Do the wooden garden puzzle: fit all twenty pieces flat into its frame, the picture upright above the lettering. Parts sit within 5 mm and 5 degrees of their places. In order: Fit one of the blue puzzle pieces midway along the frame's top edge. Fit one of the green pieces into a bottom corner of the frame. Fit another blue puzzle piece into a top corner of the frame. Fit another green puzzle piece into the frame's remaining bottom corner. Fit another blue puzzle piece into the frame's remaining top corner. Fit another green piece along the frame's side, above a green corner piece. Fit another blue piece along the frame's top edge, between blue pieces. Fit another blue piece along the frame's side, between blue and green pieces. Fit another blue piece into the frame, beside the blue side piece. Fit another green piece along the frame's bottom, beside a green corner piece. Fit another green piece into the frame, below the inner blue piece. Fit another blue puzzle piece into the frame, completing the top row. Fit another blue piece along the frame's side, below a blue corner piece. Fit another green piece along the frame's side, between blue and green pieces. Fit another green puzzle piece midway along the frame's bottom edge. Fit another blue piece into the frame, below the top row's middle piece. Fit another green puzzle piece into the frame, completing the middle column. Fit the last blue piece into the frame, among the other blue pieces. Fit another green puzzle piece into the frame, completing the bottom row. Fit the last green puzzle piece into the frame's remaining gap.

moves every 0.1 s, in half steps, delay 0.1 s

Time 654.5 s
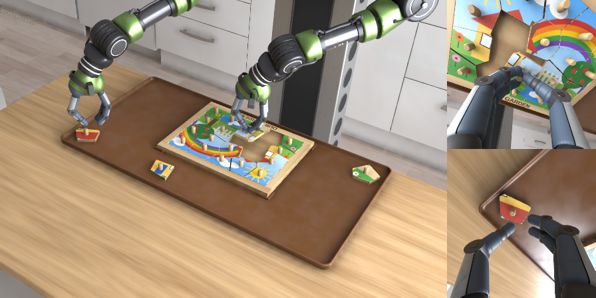C539 R415730565501600500590499543020t500481645i512518647m488518647e491646628 L521730564499600499400499508001t500510646i512492647m488492647e617645587

R477520505 L479520509502476492500
L492510505
hold
hold
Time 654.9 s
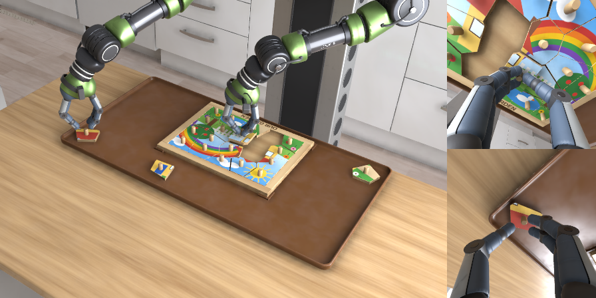C539 R412733565500600500592500540020t500481645i512518647m488518647e488645626 L519733565503600500400503497001t500510646i512492647m488492647e613646585

hold
hold
hold
hold
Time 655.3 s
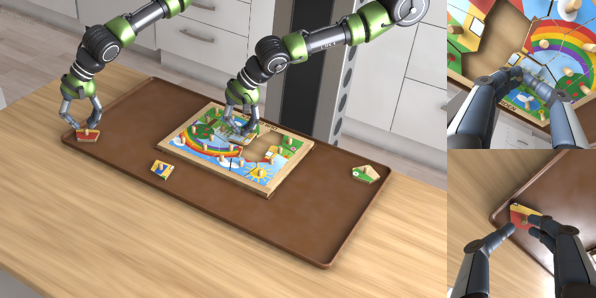C539 R412733565500600500592500540020t500481645i512518647m488518647e488645626 L519733565503600500400503497001t500510646i512492647m488492647e613646585

L503500501
hold
hold
R504510502t500504500i500495500m500494499 L506502501503502501500
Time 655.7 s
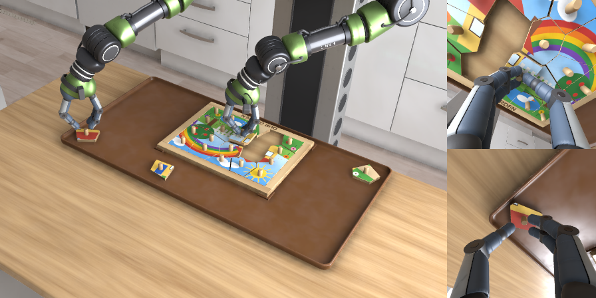C539 R412733565500600500592500540020t500481645i512518647m488518647e488645626 L519733565503600500400503497001t500510646i512492647m488492647e613646585

R504522502
R504528502t500504500i500495500m500494500 L506504501
R503524501t500504500i500495500m500495500 L503506501
R503514501t500504500i500495500m500495500 L503510501
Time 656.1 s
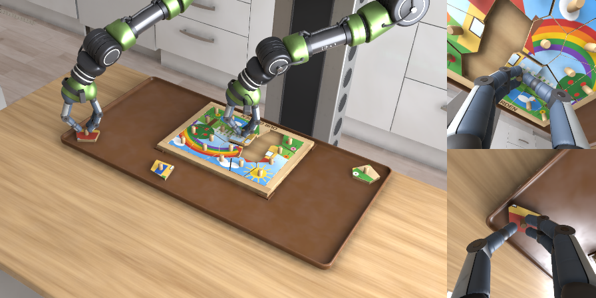C539 R412737565500600500592500540010t500486645i512513647m488512647e487645625 L519734565503600501400503498001t500510646i512492647m488492647e613646586

Rt500504500i500495500m500495500 L500512500
Rt500504500i500495500m500495500 L501512502
Rt500504500i500495500m500495500 L501510502
Rt500501499i500498499m500499499
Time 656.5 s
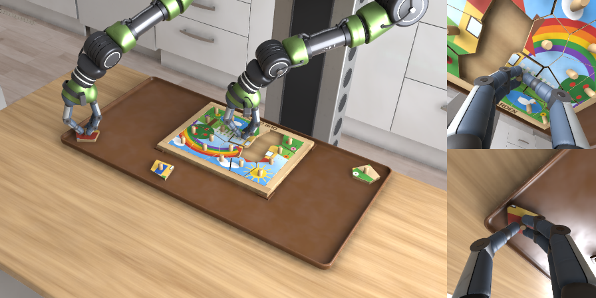C539 R413738565500600500592500540002t500489646i512508647m488507647e487645625 L519736565503600501400503498001t500510646i512492647m488492647e612646585

R501496502t500502499m500499499 L502502503
R501484502 L500500504
R501466502t500503499i500497499m500498499
R503446501 L499502503
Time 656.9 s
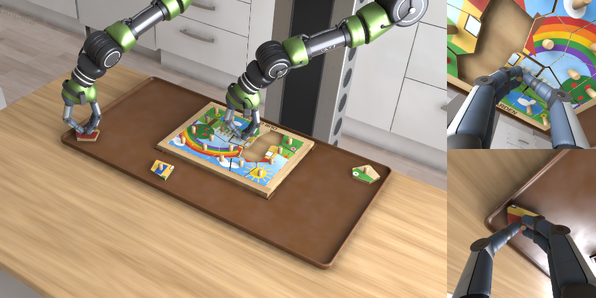C539 R413736565500600500592500540002t500489645i512509647m488508647e488645625 L519736565503600501400503498001t500510646i512492647m488492647e612646585

R503434501 L501502502
R503446501
hold
hold
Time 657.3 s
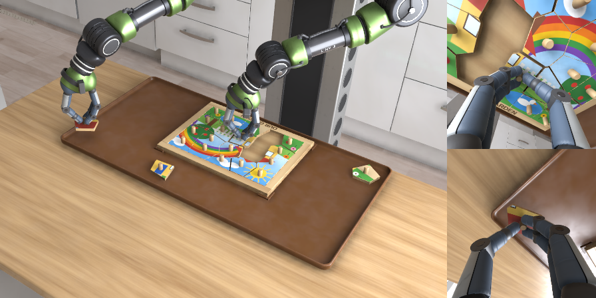C539 R413728565500600500592500540001t500489645i512508647m488507646e490646628 L519736565503600501400503498000t500510646i512493647m488492647e612646585

R500494500
hold
hold
R526500495500504500500
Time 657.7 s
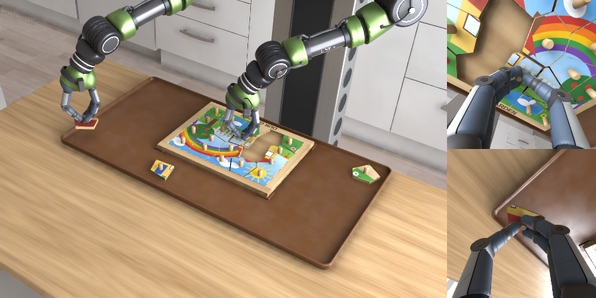C539 R413727565500600500592500540001t500489645i512508647m488507646e490646628 L519736565503600501400503498000t500510646i512493647m488492647e612646585

R552500492500508500500 Lt500500499i500499499m500500499
R585500488500512500500 Lt500505500i500494500m500494500
R606500484500516500500 L501498502t500509500i500490500m500490500
R621498481499518498500 L501480502t500509500i500490500m500490500
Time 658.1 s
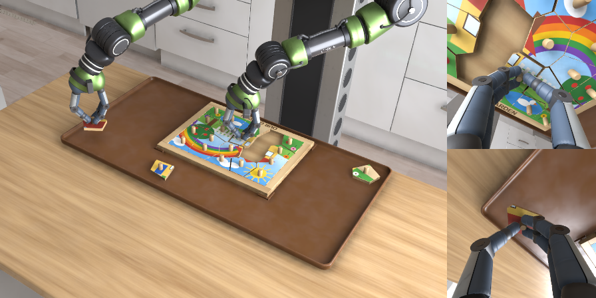C539 R423727564500600500594500535001t500489645i512508647m488507646e495647631 L519736566503600501400503498009t500514645i512488647m488488647e612646585

R630500480501518497500 L502462499499502503500t500505500
R635498480501518497500 L503452493499512506500t500502500i500497500m500497500
R636500479501518497500 L503454486498526508500
R630498480499518498500 L507464470494546513500
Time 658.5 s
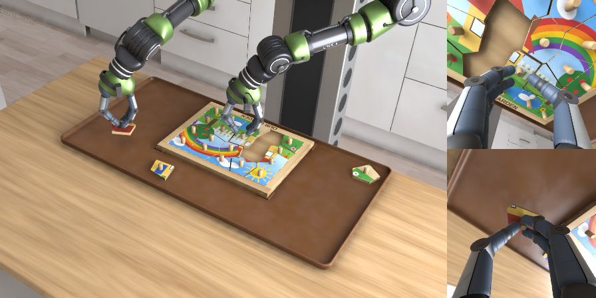C539 R443727560501600500597499526001t500489645i512508647m488507646e501647637 L520730565501600501400501503020t500519645i512482646m488482647e615646586

R624500482499518498500 L507476452491564520500
R621498481501518497500 L530486436487582520500
R626500481501518497500 L556490421481596519500
R631498478501518497500 L592492414479608511500
